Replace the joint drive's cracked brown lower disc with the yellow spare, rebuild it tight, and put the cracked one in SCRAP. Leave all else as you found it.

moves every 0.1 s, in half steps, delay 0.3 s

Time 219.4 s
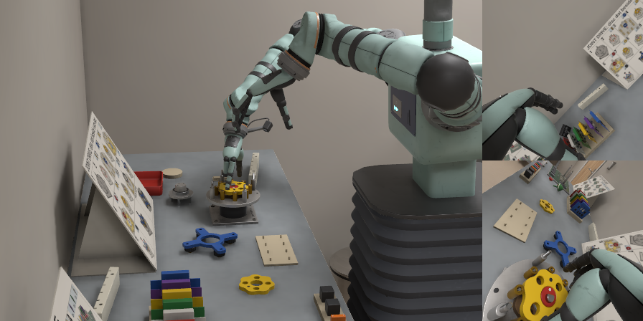C520 R497688738500600500468500405058t513491603i513585605m505537562e547606804 L514612617500600500599500512081t513510603i518411604m503410605e585577563

hold
hold
hold
hold
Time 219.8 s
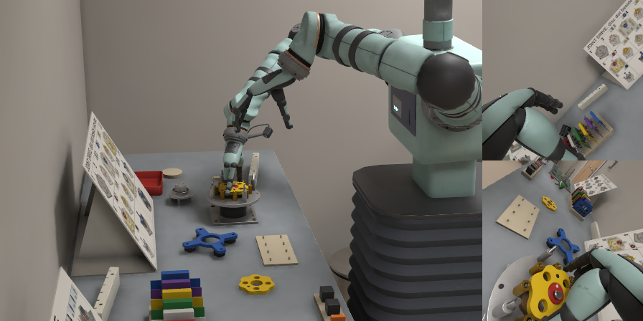C520 R498691738500600500468500405058t513491603i513586605m505537562e546608804 L514612617500600500599500512081t513510603i518411604m503410605e585577563

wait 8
Rt499504501i499498500
Rt499510501i499495500
Ri500496500
Rt500507500i500503499
Rt500504501i500499500
Rt500507501i500494501m500500498
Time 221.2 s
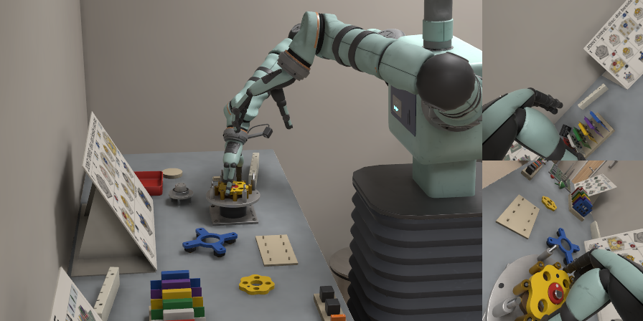C520 R498691738500600500468500405050t513496604i512582606m505537562e546608804 L514612617500600500599500512081t513510603i518411604m503410605e585577563

Rt500508502i500492502m500500497
Rt500510501
Rm500500497
hold
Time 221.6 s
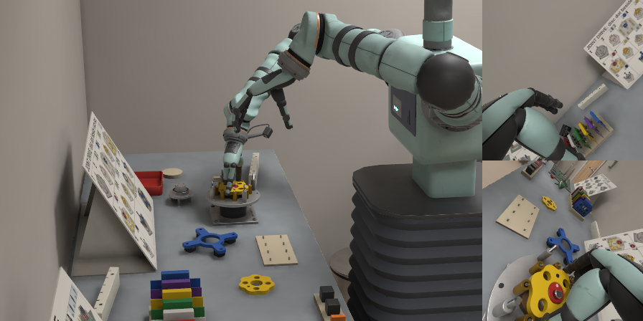C520 R498691738500600500468500405049t513497604i513581606m505537560e546608804 L514612617500600500599500512081t513510603i518411604m503410605e585577563

Rm501500497
hold
R502492498
R502486498m500500498
R502478500
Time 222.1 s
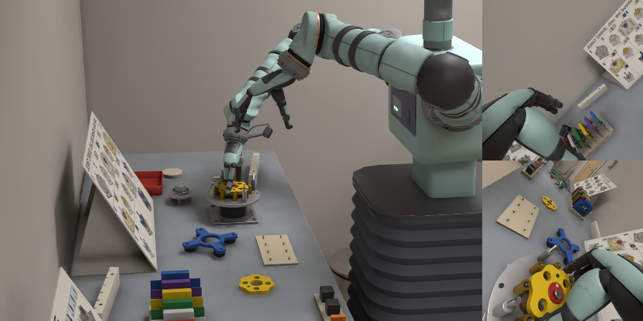C520 R498691738500600500468500405049t513498604i513581606m505537557e546608804 L514612617500600500599500512081t513510603i518411604m503410605e585577563

R502470500
R502464500m500501498
R502460500
R502462500
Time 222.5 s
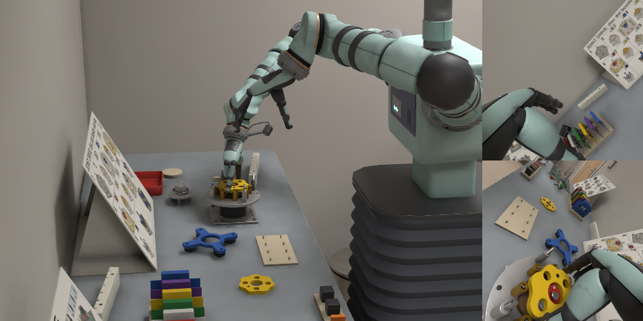C520 R498688738500600500468500405049t513498604i513581606m506537555e547605805 L514612617500600500599500512081t513510603i518411604m503410605e585577563

R502468500
R502480500
hold
R502496500
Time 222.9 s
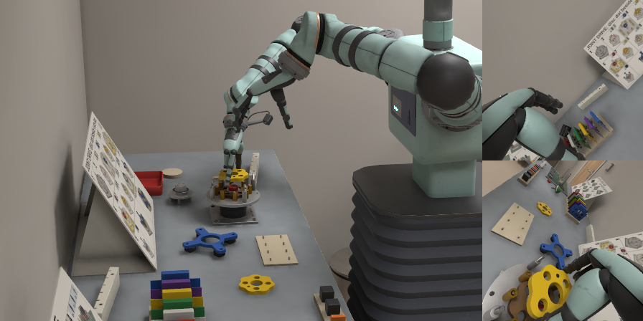C520 R498681738500600500468500405049t513498604i513581606m506538553e549601806 L514612617500600500599500512081t513510603i518411604m503410605e585577563

hold
hold
R506492504
R512488512
R525490529
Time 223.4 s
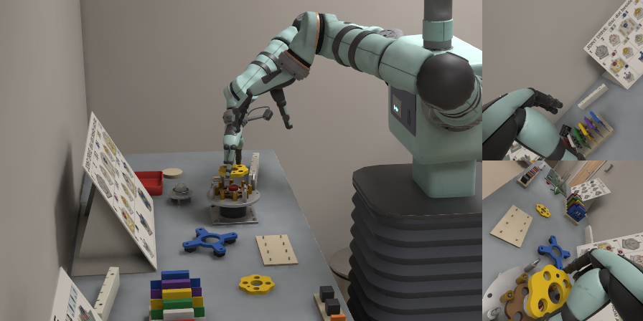C520 R498679738500600500468500405049t513498604i513581606m506538553e549601806 L514612617500600500599500512081t513510603i518411604m503410605e585577563

R539494547
R550496563
R558498573
R562500577
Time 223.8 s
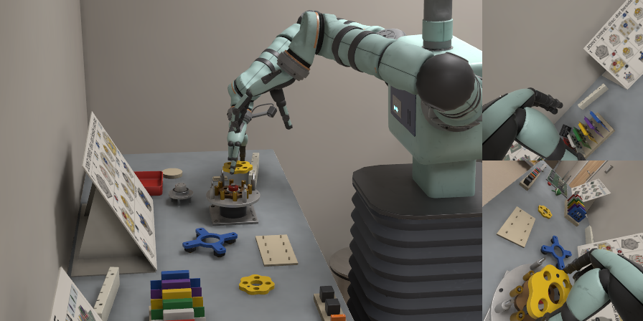C520 R503678744500600500468500405049t513498604i513581606m506538553e555599810 L514612617500600500599500512081t513510603i518411604m503410605e585577563

R560506577
R552532565
R541560551
R527578535e490528500
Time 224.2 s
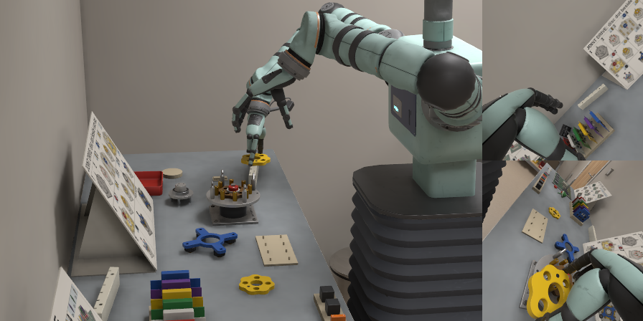C520 R515679761499600500468500405049t513498604i513581606m506538553e571594817 L514612618500600500599500512081t513510603i518411604m503410605e585577563

R519588526
R514580518
R514568512
R510550508t501509501
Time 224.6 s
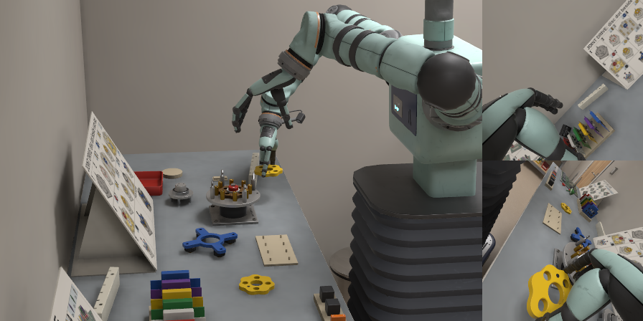C520 R522695769500600499468500405049t513498604i513581606m506538553e571600818 L514612618499600500599501512081t513510603i518411604m503410605e585576563

R504534502
R502522500e502526500
R502514498e502520500
R502506500e502512500
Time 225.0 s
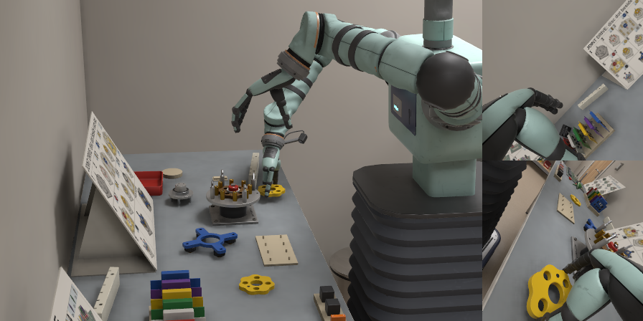C520 R524708771500600499468500405049t513498604i513581606m506538553e569609818 L514612618499600500599500512081t513510603i518411604m503410605e585576563

hold
hold
hold
Rt500505501i500496501
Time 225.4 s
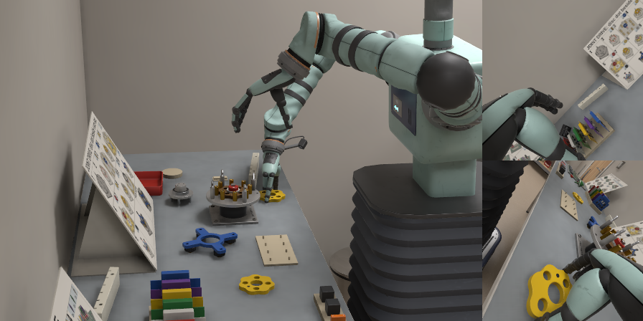C520 R524710771500600500468500405049t513498604i513582606m506538553e570612818 L514612618500600500599500512081t513510603i518411604m503410605e585576563

Rt500501500i500499500
Rt500499500i500501500
Rt500499500i500502500
Rt500499500i500503499
Rt500498500
Rt500497500
Rt500496500i500502500m500499503
Rm500499506
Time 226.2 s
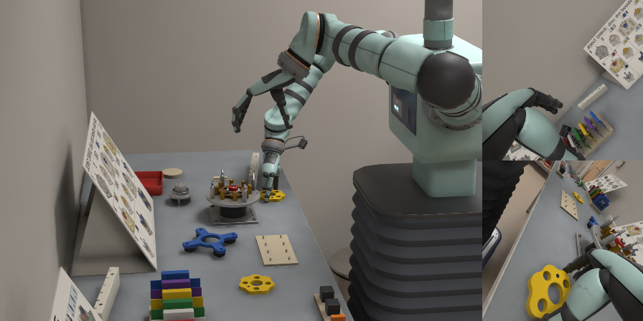C520 R524710771500600500468500405053t513495604i513584605m506538553e570612818 L514612618500600500599500512081t513510603i518411604m503410605e585576563

Ri500501500m500499506
Ri500501500m500500505
Ri500502499m500500504
hold
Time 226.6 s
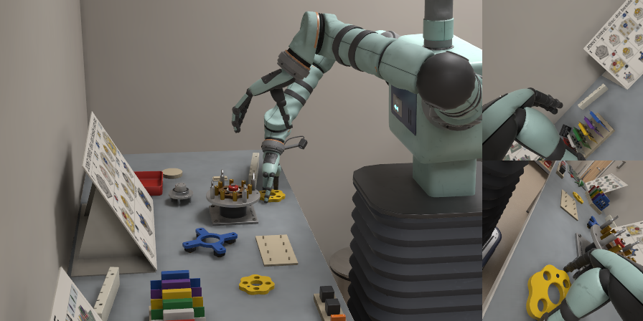C520 R524710771500600500468500405057t513491604i513585605m506537558e570612818 L514612618500600500599500512081t513510603i518411604m503410605e585576563

hold
hold
hold
hold
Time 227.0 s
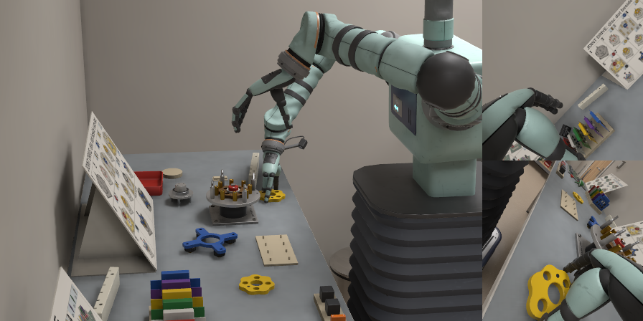C520 R524710771500600500468500405056t513491604i513584605m506537562e570612818 L514612618500600500599500512081t513510603i518411604m503410605e585576563

hold
R502494500
R502486500
R502476498
R502468498
R502466500
R502472500
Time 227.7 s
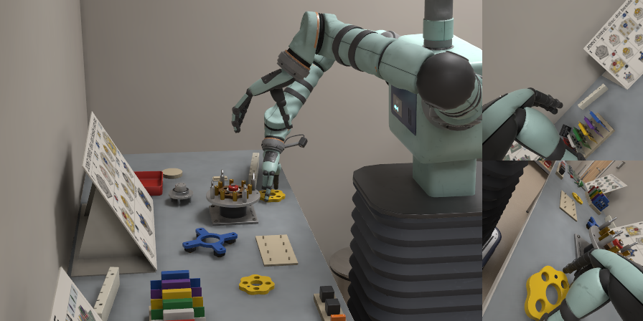C520 R524708771500600500468500405056t513491604i513583606m506537562e570610818 L514612618500600500599500512081t513510603i518411604m503410605e585576563

R502482500
hold
hold
R500484496t500504501i500501500
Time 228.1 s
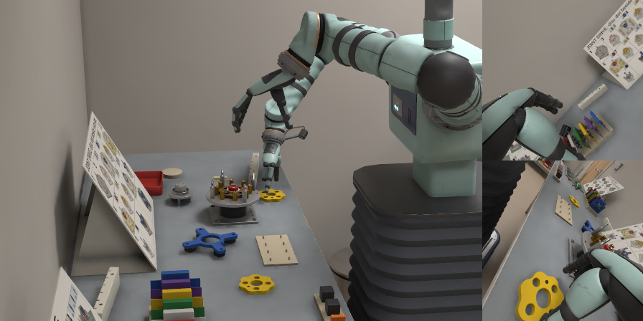C520 R524702771500600500468500405056t513491604i513583606m506537562e572605819 L514612617500600500599500512081t513510603i518411604m503410605e585576563

R496468492t500510501i500495500
R492446486t500514501i500490500
R488430480500498500500t500511500
R481416472t500509499i500491499
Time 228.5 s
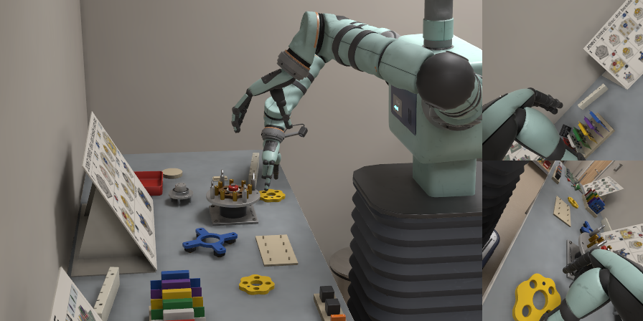C520 R523699771500600500468500405051t513495605i513582606m506537562e572603819 L514612618500600500599500512081t513510603i518411604m503410605e585576563

R473414463500498500500t500509499i500491499
R461436445t500513499i501487499m500500499
R448464427498496500500t499500500i500499500m499500500e445512479
R438482419t500499500i500498500
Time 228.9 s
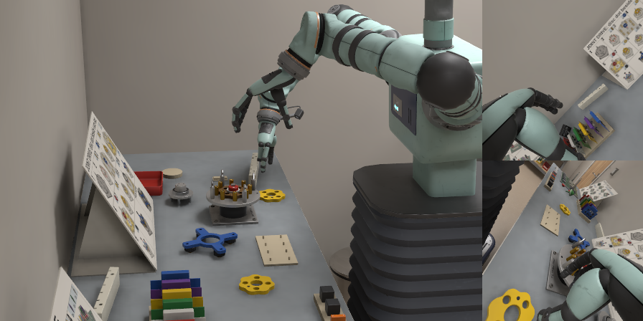C520 R518682765500600500469500405031t513509604i513569605m506537562e573595818 L514612618500600500599500512081t513510603i518411604m503410605e585576563

R438492419500496500500t500499500i500502500m500500501
R448496427
R459498439500498502500
R475504461500498502500
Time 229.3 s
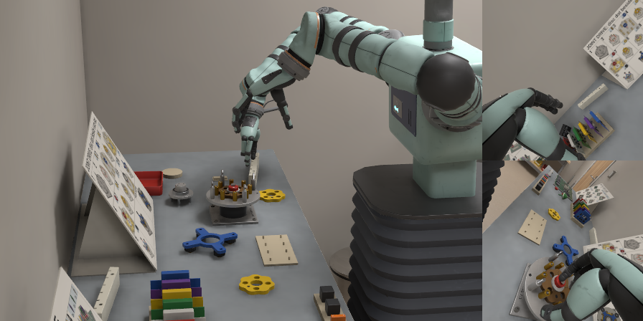C520 R503678746501600500472500404025t513513604i513565605m505537562e559600812 L513612617500600500599500512081t513510603i518411604m503410605e585577563

R487510478
hold
hold
hold
